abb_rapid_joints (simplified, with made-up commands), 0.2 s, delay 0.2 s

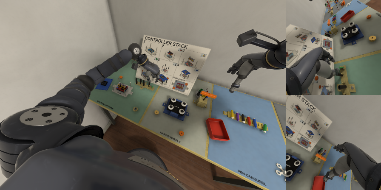R joints 84 42 -58 115 -118 103 -118, 524 -158 1093, 0 0 -100, 100 0 0, 96, tips 15 -12 123, 21 106 124, 4 106 125, -13 107 122, -28 104 102. L joints 51 43 -43 92 87 -76 -39, 553 181 906, 1 -4 -100, -30 95 -5, 14, tips 14 -26 125, 15 -67 125, 7 -43 74, -10 -40 66, -22 -39 60. Torso joints 658. Head 27 53. Camera 116 33 1361, 53 27 -80, 45 -89 0
T_ROB_R: MoveAbsJ [84.3,41.7,-57.9,115.4,-117.8,103.0,-118.5], v10, fine, tool0;
T_ROB_R: g_MoveTo 96.0;
T_ROB_R: Set_thumb [14.9,-12.0,123.1];
T_ROB_R: Set_index [21.1,105.6,124.2];
T_ROB_R: Set_middle [4.0,106.3,125.3];
T_ROB_R: Set_ring [-12.5,106.7,121.6];
T_ROB_R: Set_little [-28.1,104.3,102.2];
T_ROB_L: MoveAbsJ [51.1,43.3,-42.7,92.2,87.0,-76.2,-38.7], v10, fine, tool0;
T_ROB_L: g_MoveTo 13.7;
T_ROB_L: Set_thumb [14.5,-26.2,124.6];
T_ROB_L: Set_index [15.1,-66.8,125.4];
T_ROB_L: Set_middle [6.7,-43.0,73.9];
T_ROB_L: Set_ring [-10.2,-40.1,65.8];
T_ROB_L: Set_little [-21.6,-39.3,59.8];
Set_torso [658.0];
Set_head [27.0,53.3];

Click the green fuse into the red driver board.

T_ROB_L: MoveAbsJ [50.3,42.1,-43.2,90.1,87.3,-75.7,-42.5], v50, fine, tool0;
T_ROB_L: g_MoveTo 13.2;
T_ROB_L: Set_thumb [14.8,-26.0,124.6];
T_ROB_L: Set_index [15.0,-66.5,125.4];
T_ROB_L: Set_middle [6.6,-43.5,73.7];
T_ROB_L: Set_ring [-10.3,-40.2,65.3];
T_ROB_L: Set_little [-21.4,-39.4,59.9];
